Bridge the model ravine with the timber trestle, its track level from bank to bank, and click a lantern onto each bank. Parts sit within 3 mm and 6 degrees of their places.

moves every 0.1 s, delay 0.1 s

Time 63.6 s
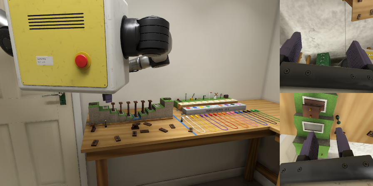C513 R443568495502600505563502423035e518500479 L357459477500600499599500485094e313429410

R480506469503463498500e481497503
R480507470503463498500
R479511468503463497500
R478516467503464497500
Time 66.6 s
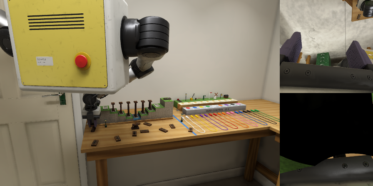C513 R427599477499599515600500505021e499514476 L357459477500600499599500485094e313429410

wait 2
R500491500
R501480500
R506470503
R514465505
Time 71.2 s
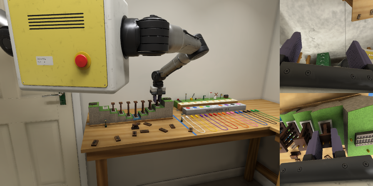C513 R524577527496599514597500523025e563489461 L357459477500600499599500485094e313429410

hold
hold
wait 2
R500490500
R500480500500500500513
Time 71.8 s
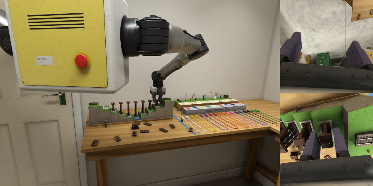C513 R524577527496599514597500523030e563488461 L357459477500600499599500485094e313429410

R500473500
R497474496
R490485488
R482500478499500500500
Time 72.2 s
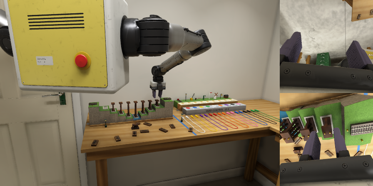C513 R523566526496599514597500523032e566482459 L357459477500600500599500485094e313429410

R473515466497501499500e496497503
R466524459496501499500
R463527454495502499500
R462528452494502499500
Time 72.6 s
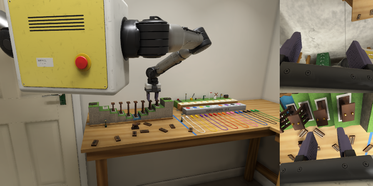C513 R511573511498599510598500522043e563483461 L357459477500600499599500485094e314429410

R462528453494502499500
R463527455495501499500
R469523461496501500500
R475518469497501500500
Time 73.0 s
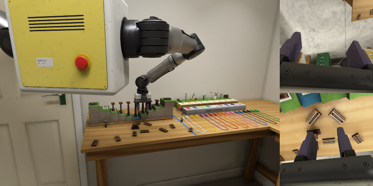C513 R496585491500600503598500519043e556491466 L357459477500600499599500485094e314429410

R483513479498501500500
R488508486
R494505492499500500500
R496503495
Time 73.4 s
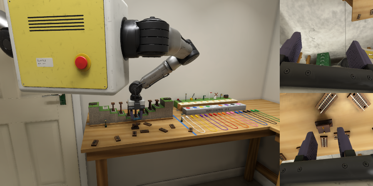C513 R489590482500600500598500518043e553496467 L357459477500600499599500485094e314429410

hold
hold
R500500500
hold
R500501500
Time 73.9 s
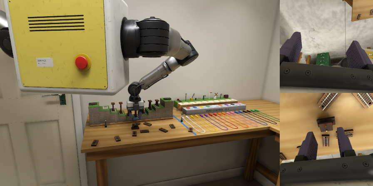C513 R488591482500600500598500518043e553496468 L357459477500600499599500485094e314429410

R500506500e500508498
R500513500e502518495
R500519500e501520495
R500521500
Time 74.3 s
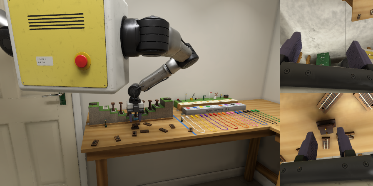C513 R488596482500600500598500518043e553502466 L357459477500600499599500485094e313429410

R499516500
R500511500
R500505500
hold
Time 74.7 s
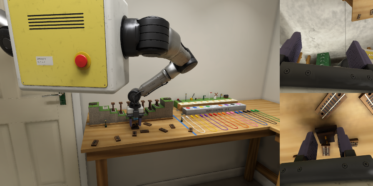C513 R488601482500600500598500518043e552505466 L357459477500600499599500485094e313429410

hold
R500500500500500500460
R500500500500500500460
R500500500500500500460
hold
R500500500500500500462
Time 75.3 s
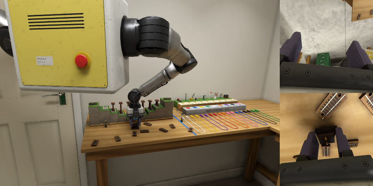C513 R488601482500600500598500518030e552505466 L357459477500600499599500485094e313429410

hold
hold
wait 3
R501491500
R500480500
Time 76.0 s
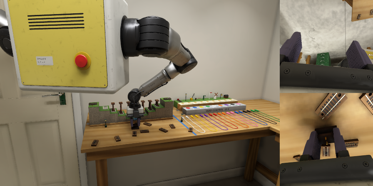C513 R488599481500600500598500518029e552505466 L357459477500600499599500485094e313429410

R495469502500504500500
R487463503500510500500
R474463506500520500500
R463468508500528500500
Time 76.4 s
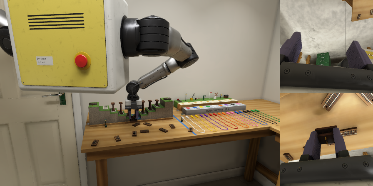C513 R483585483500600500600500503029e552498468 L357459477500600499599500485094e313429410

R457476509500533500500
R458483510500535500500e469502515
R459487509500535500500e467503514
R460488509500535500500e468504512
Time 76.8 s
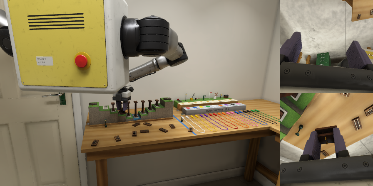C513 R464576487500600500589500454029e539498474 L357459477500600499599500485094e313429410

R461489511500535500500e468506510
R461490513500535501500e467505509
R462490519500534501500
R465491524500532500500
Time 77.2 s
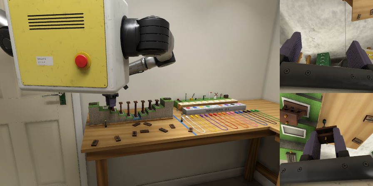C513 R448572493500600500555500416029e524500478 L357459477500600499599500485094e313429410

R475495529500526500500
R485499531501520500500
R493503525501513500500
R497506515501507500500
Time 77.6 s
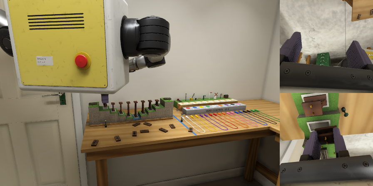C513 R440571504500600500526500403029e514502479 L357459478500600499599500485094e313429410

R499507506500503500500
R500506502
hold
hold
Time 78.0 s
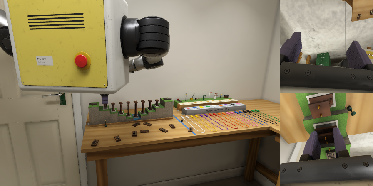C513 R439573506500600500523500403029e513503479 L357459477500600499599500485094e313429410

hold
R501502501
R501504501
R500505500
R499505499
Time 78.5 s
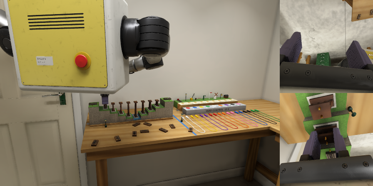C513 R440574506500600500523500403029e513504479 L357459477500600500599500485094e313429410

R500505500
R500505500
hold
hold
